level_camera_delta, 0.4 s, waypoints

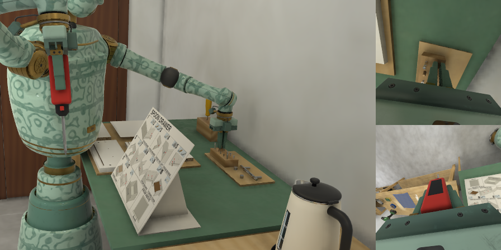R -269 197 917, 16 96 -25, -25 28 93, 42. L 185 588 1722, 0 100 1, 93 0 36, 6. Base. Camera 644, 2 28 96, 100 -7 0

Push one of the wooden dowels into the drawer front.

R500499500500500500490 L500488501500500500494
